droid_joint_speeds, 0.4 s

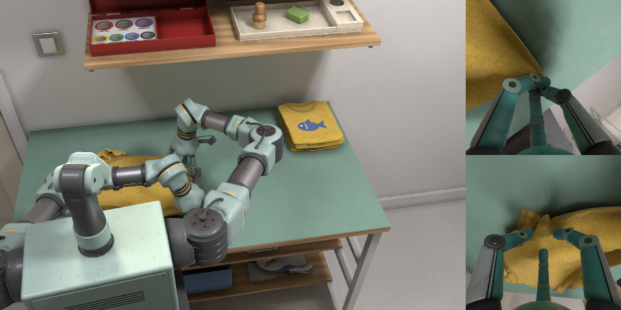R joints 83 44 -91 88 -118 89 48, 562 -242 838, 7 15 -99, -86 51 2, 38, tips 0 -27 146, 23 14 146, -23 13 146. L joints 71 -15 -87 89 -138 91 -20, 337 -264 829, -3 -34 -94, -9 -93 34, 11, tips 0 -10 141, 9 9 137, 16 -9 141. Torso joints 315. Base. Camera -563 -117 1993, 69 -19 -70, -25 -97 1

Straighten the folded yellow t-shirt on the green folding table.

[0.10, -0.06, -0.09, -0.09, 0.01, 0.06, -0.43, 0.68, 0.000, 0.000, 0.000, 0.000, 0.000, 0.000, 0.000, 0.000, 0.000, 0.00, 0.00, 0.00, 0.00, 0.00, 0.00, 0.00, 0.80, 0.000, 0.000, 0.000, 0.000, 0.000, 0.000, 0.000, 0.000, 0.000, 0.000, 0.000, 0.000, 0.000]
